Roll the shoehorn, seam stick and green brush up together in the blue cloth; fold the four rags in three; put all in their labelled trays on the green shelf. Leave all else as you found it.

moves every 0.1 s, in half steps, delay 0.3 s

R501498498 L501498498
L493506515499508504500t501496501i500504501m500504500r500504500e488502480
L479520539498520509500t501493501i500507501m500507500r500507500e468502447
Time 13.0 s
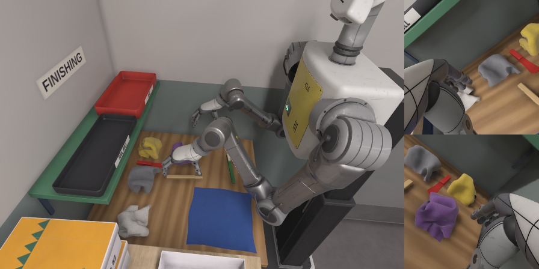C541 R515676473500600500400500508104t509490633i525612635m507613635r489613631e611674475 L491665392500600500600500492104t509510633i525388635m506387635r489387631e573672360

L469528555497528510500t501491500i500509500m500510500r500510500e450498425
L465532557497530510500t502490500i500509500m500510500r500510500e440490422
L467532558497532513500t502490500i500510500m500511500r500510500e435484424
L468530556499532514500t502490500i500510500m500511500r500510500e432478428
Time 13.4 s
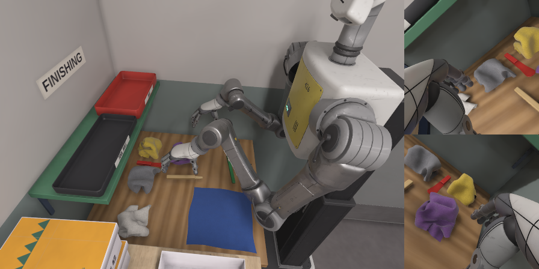C541 R515676473500600500400500508104t509490633i525612635m507613635r489613631e611674475 L489666396497600499599503486098t509506634i525392636m506391635r489391631e570673355

L471528553500532513500t502490500i500510500m500511500r500511500e430472434
L470530550499530512500t502490500i500509500m500510500r500511500e442474454
L470530548499530512500t502490500i500510500m500510500r500511500
L472528545500532513500t502490500i500510500m500511500r500511500
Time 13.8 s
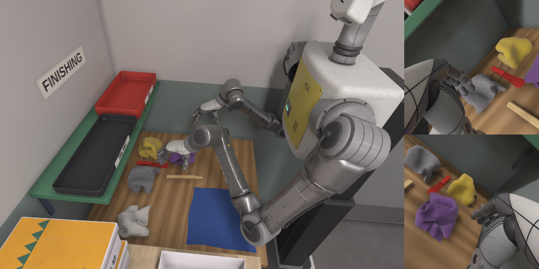C541 R514676473500600500400500508104t509490633i525612635m507613635r489613631e611674475 L480674409487599497592511461068t512491634i525407636m506407635r489406631e556669340

L473526540500532513500t501491500i500511499m500510500r500506500
L475526539499532512500t501497500i500506499m500505500r500505500e480490497
L474526536499532512500t500498500i500504500m500503500r500504500e483492499
L475526531497532513500t500497500r500503500
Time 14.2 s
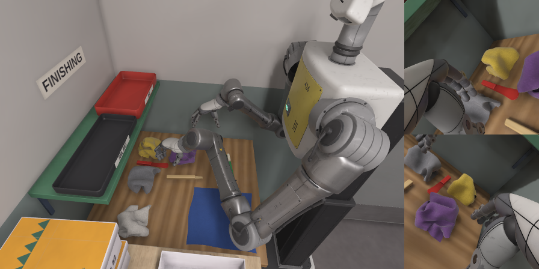C541 R514676473500600500400500508104t509490633i525612635m507613635r489613631e611674475 L474680419478598498580516442042t514479634i525420636m506421635r489420631e546665334

L476524527497530510500t500491498i500504499m500503499
L476524527497530508500t500499500i500501500m500501500
L476524524495530506500t500499500i500501500
L476524524493530505500t500502501i500498501m500499501
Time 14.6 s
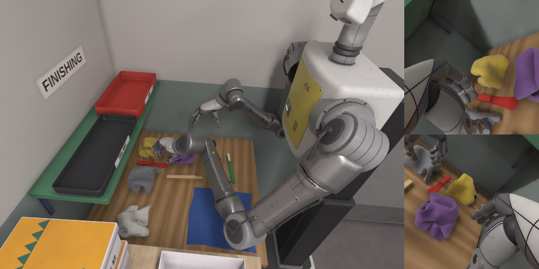C541 R514676473500600500400500508104t509490633i525612635m507613635r489613631e611674475 L468686427470596501563520425033t514475634i525425636m506425635r489425631e542663334

L477522523492530504500i500499500m500499500
L478522521492532504500
L480522520493532505500
L480520520495530503500
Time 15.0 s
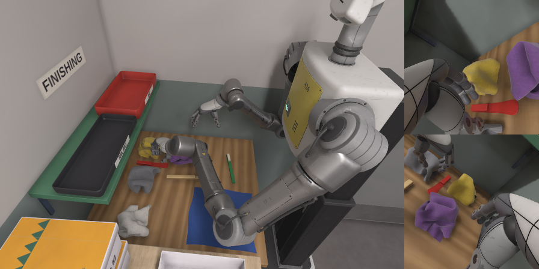C541 R514676473500600500400500508104t509490633i525612635m507613635r489613631e611674475 L462691432467594503545518413031t515473634i525426636m506426636r489425631e533657333

L481520518493530502500
L480520515492530504500
L480518512492530504500
L481518511492530504500
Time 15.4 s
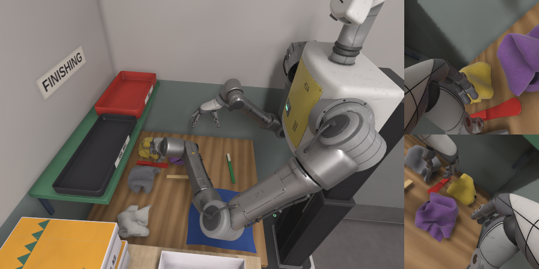C541 R514676473500600500400500508104t509490633i525612635m507613635r489613631e611674475 L458696436465594504527515405031t515473634i525426635m506425635r489425631e523650334

L484518508492530504500
L485518506492530504500
L489510504496522502500
L494502501
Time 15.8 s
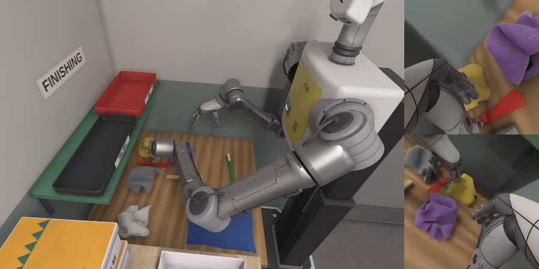C541 R514676473500600500400500508104t509490633i525612635m507613635r489613631e611674475 L454700440464593506506509401031t515473634i525426635m506425635r489425631e513640336

L501498498500502500500
hold
hold
L501500498500500497500
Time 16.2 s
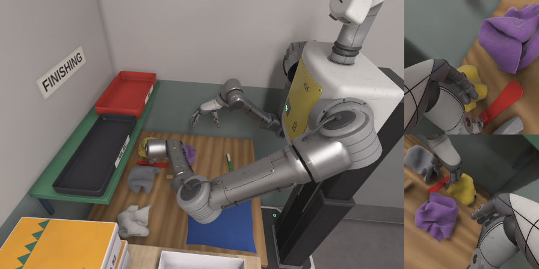C541 R514676473500600500400500508104t509490633i525612635m507613635r489613631e611674475 L451703441463593508490505401031t515473634i525426635m506425635r489425631e507632339

L491510498499500492500
L483520499498500483500
L479522501498500480500
L480516500499500479500
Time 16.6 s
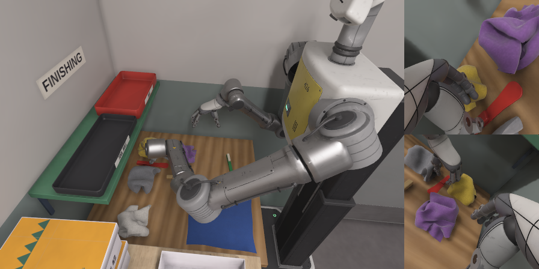C541 R515676473500600500400500508104t509490633i525612635m507613635r489613631e611674475 L451703441464593508490505401031t515473634i525426635m506425635r489425631e507632339

L487514500498500483500
L493510499499500489500
L496510499499500492500
L496508499499500492500
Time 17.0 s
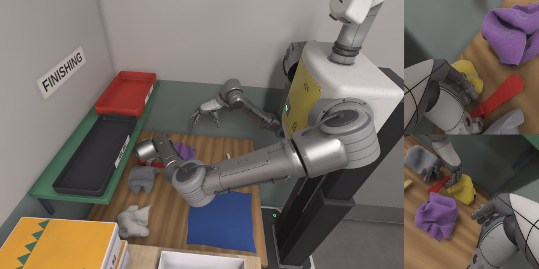C541 R514676473500600500400500508104t509490633i525612635m507613635r489613631e611674475 L447708441476597507491505401031t515473634i525426635m506425635r489425631e503626348

L496506499499500492500
L498504499499498494500
L501500498500498497500
hold
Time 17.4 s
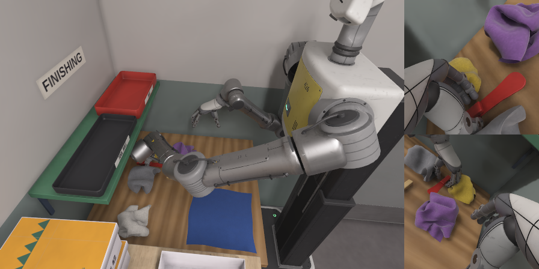C541 R515676473500600500400500508104t509490633i525612635m507613635r489613631e611674475 L445711441483598507491505401031t515473634i525426635m506425635r489425631e504626356

hold
L502500497500500500500t500499500i500501500m500502500r500502500
L502498497t501495500i500505500m500505500r500505500
Lr500505500
Li500505500m500505500r500505500
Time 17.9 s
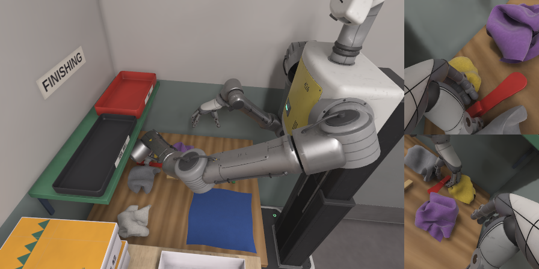C541 R515676473500600500400500508104t509490633i525612635m507613635r489613631e611674475 L445711441486599506492505400031t515473634i525426635m506425635r489425631e504625359

Lt501496500i500505500m500505500r500505500
Li500505500m500505500r500505500
Lt501496500i500505500m500505500r500505500
Lt500499500i500501500m500501500r500505500
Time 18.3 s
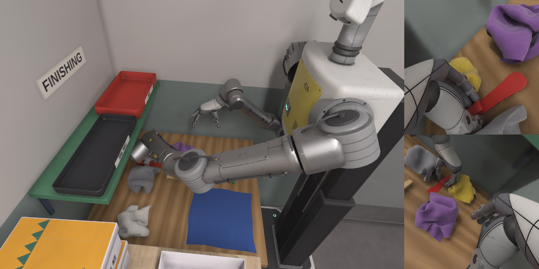C541 R514676473500600500400500508104t509490633i525612635m507613635r489613631e611674475 L445711441487599506492505400022t515469634i525431635m506431635r489431631e504625358

Lt501494499i500503499m500502499r500505500
Lt501489497i499506498m500504498r500504500
Lt501486496i499508497
Lt501487497i499507498
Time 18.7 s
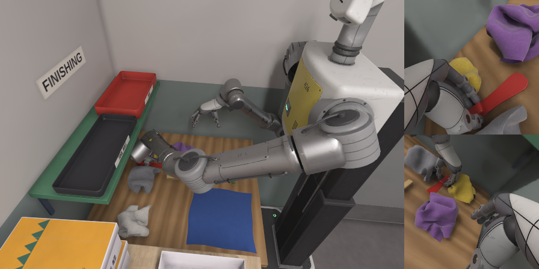C541 R515676473500600500400500508104t509490633i525612635m507613635r489613631e611674475 L445711441486599506492505400018t515468635i525434636m506434636r489438631e504625358

Lt501487497
Lt501487497
Lt501487497i499507498m500504499r500502500
L504494498t501487497
L507488498t501486496m500505498e492490491
L510482497500500503500t501486496i499508498r500503499e489490481
L512480497e492490478
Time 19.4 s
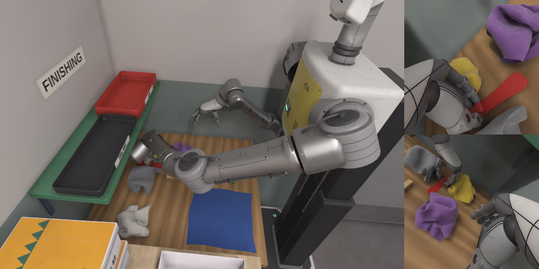C541 R515676473500600500400500508104t509490633i525612635m507613635r489613631e611674475 L445711441486599506491505401016t516467635i525435636m507435636r489439632e504625358

L519480495501500506500
L527480495501500506500
L537480491502500507500
L543482491502500507500
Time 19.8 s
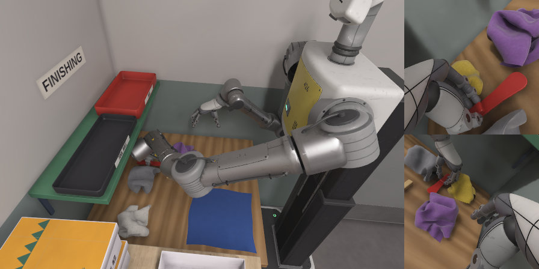C541 R514676473500600500400500508104t509490633i525612635m507613635r489613631e611674475 L446708441485599506492505400015t516467635i525435636m507435636r489440632e502623354

L533488493
hold
hold
hold
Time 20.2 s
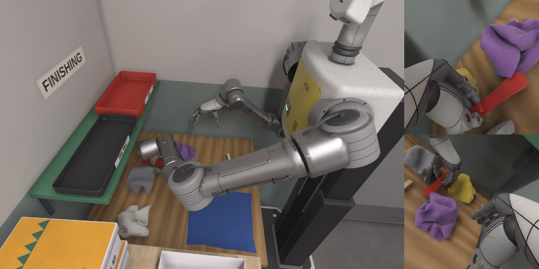C541 R514676473500600500400500508104t509490633i525612635m507613635r489613631e611674475 L452705440480598507491505401015t516467635i525435636m507435636r489440632e501622343

hold
hold
L505496497
L505496497
hold
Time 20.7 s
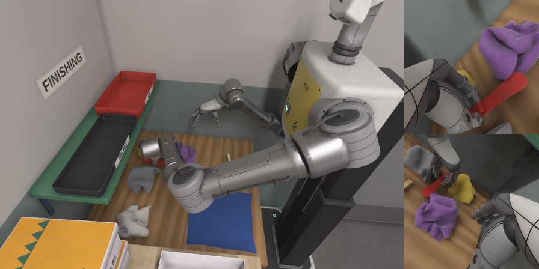C541 R514676473500600500400500508104t509490633i525612635m507613635r489613631e611674475 L454705440480598507491505401015t516467635i525435636m507435636r489440632e501623342

hold
L515490481
L527484463
L534482453
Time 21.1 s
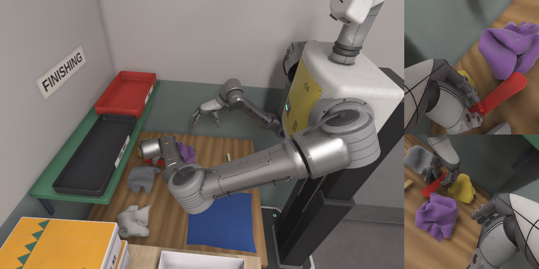C541 R514676473500600500400500508104t509490633i525612635m507613635r489613631e611674475 L454704439480598507491505401015t516467635i525435636m507435636r489440632e501623341

L538484451
L540484450500490497500
L542486447501478496500
L546484445501472496500
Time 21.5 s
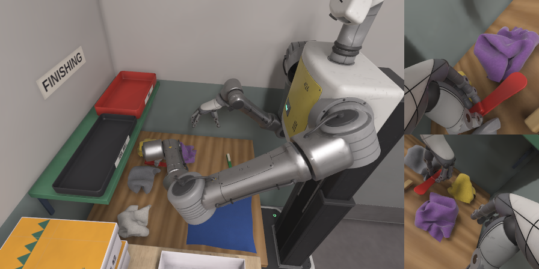C541 R514676473500600500400500508104t509490633i525612635m507613635r489613631e611674475 L458703435480598507491505401015t516467635i525435636m507435636r489440632e502623332

L550484443501470496500
L551484441501470496500
L553486440500472497500
L553488440500472497500
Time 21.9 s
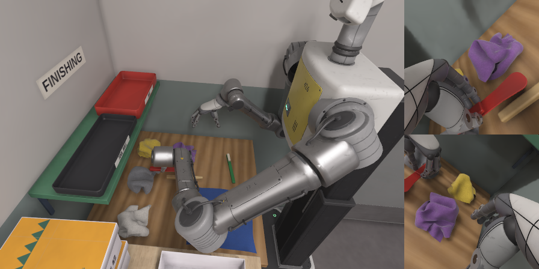C541 R514676473500600500400500508104t509490633i525612635m507613635r489613631e611674475 L466699424481598505501506400015t516467635i525435636m507435636r489440632e509629317

L554490441501470496500
L556492445501470496500
L557496448498470496500
L558498452500470497500
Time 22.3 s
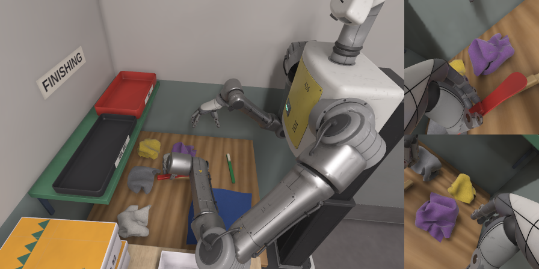C541 R515676473500600500400500508104t509490633i525612635m507613635r489613631e611674475 L478696410483598502525506403015t516467635i525435636m507435636r489440632e522637304

L560500453498466499500e575538473
L570508450500464497500e584544477
L497498495500500500500
L498496493
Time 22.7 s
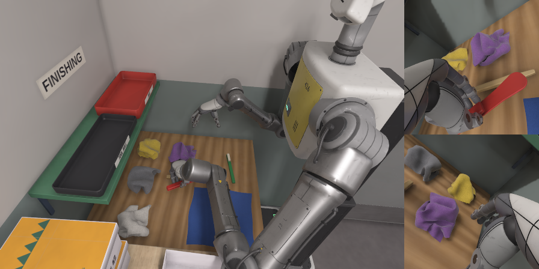C541 R515676473500600500400500508104t509490633i525612635m507613635r489613631e611674474 L489694399485599499545506411015t516467635i525435636m507435636r489440632e537644295

hold
hold
R502494494
L501500496
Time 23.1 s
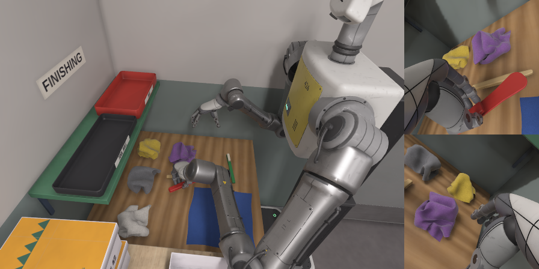C541 R514677474500600500400500508104t509490633i525612635m507613635r489613631e611674474 L489694399484599498547506412015t516467635i525435636m507435636r489440632e539645294

Le487488497
Le481482495
Le481482495
hold
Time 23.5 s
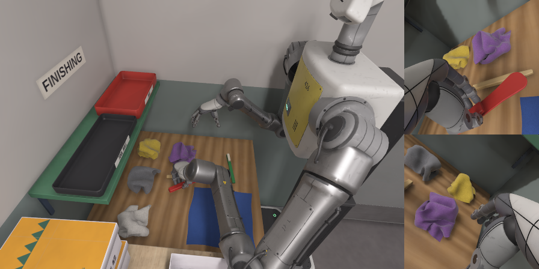C541 R515676474500600500400500508104t509490633i525612635m507613635r489613631e611674474 L489693398484599498547506412015t516467635i525435636m507435636r489440632e539645294

L503496502
hold
hold
R501498498 L501496498
